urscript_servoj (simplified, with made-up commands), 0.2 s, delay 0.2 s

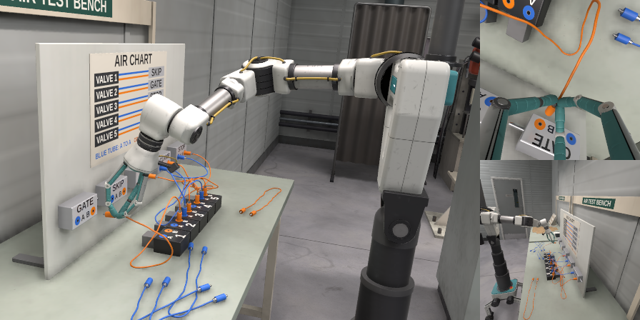R joints 87 16 -106 92 63 -70 -4, 676 36 145, 37 0 -93, 3 100 1, 1, tips 0 -11 198, 1 1 199, -8 4 198. Torso joints 493. Base. Camera 153 1034 607, 21 -94 -26, -97 -23 7
servoj([1.5112, 0.2796, -1.8565, 1.6068, 1.1013, -1.2145, -0.0643])
rq_move(253)
set_thumb([0.000, -0.011, 0.198])
set_index([0.001, 0.001, 0.199])
set_middle([-0.008, 0.004, 0.198])
set_torso([0.493])
set_base([0.000, 0.000, 0.0000])

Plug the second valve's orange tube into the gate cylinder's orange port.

servoj([1.4984, 0.2907, -1.8817, 1.6125, 0.9931, -1.1762, -0.0343])
rq_move(255)
set_thumb([0.000, -0.006, 0.197])
set_index([-0.006, -0.004, 0.196])
set_middle([-0.003, 0.002, 0.197])
set_base([0.000, 0.000, 0.0001])
